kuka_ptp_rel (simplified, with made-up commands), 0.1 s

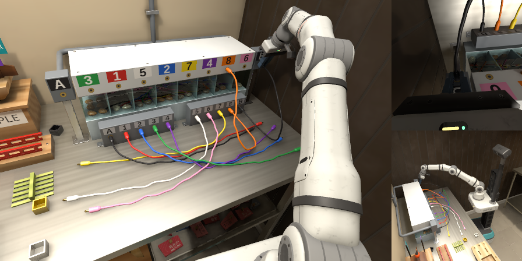R joints 26 55 42 16 64 -40, 791 -305 222, 40 7 -91, -16 99 0, 13. Torso joints 508. Base. Camera -1 259 615, 71 -25 -65, -28 -96 7

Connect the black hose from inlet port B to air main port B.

PTP_REL {A1 -0.11, A2 0.76, A3 -1.34, A4 -0.13, A5 0.57, A6 0.30}
GRIP(0.1)
